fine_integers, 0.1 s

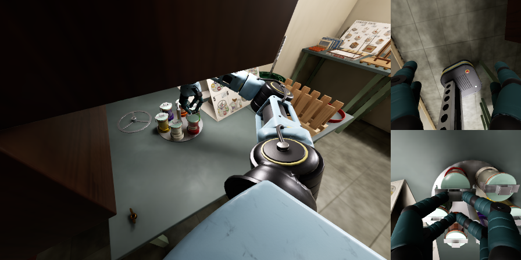R 464 -414 137, 0 0 -100, 36 93 0, 16, tips 18 -17 130, 19 16 131, -19 6 127, -19 -5 127. L 203 498 132, 0 0 -100, 87 -50 0, 112, tips 19 66 131, 19 -66 131, -19 -66 131, -19 66 131. Base. Head -47 46. Camera 106 -59 516, 47 -51 -72, -73 -68 0
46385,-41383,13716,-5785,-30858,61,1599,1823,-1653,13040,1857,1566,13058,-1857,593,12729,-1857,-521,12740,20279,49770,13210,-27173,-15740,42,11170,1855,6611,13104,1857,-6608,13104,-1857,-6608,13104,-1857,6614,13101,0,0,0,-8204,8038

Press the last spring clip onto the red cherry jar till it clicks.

46421,-41299,12159,-5784,-30856,47,139,1827,-102,12460,1857,-643,12054,-1857,-586,12067,-1857,651,12071,20283,49761,13212,-27179,-15743,24,11170,1855,6611,13104,1857,-6608,13104,-1857,-6608,13104,-1857,6614,13101,0,0,0,-8180,8034
